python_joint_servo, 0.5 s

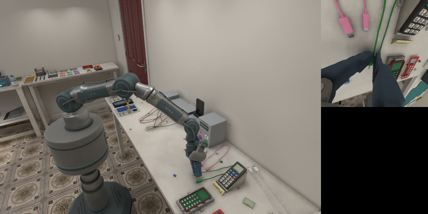R joints 48 67 59 -26 43 161, 491 -627 32, -8 -37 -93, -19 -91 37, 8. Torso joints 224. Base. Camera 33 -1132 776, 41 78 -47, 87 -49 -5
arm.servo_j([0.841, 1.167, 1.031, -0.452, 0.757, 2.813])
arm.gripper.move(0.008)
torso.move(0.224)
base.move(0.000, 0.000, 0.000)

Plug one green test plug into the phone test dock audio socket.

arm.servo_j([0.835, 1.158, 1.005, -0.438, 0.790, 2.799])
arm.gripper.move(0.007)
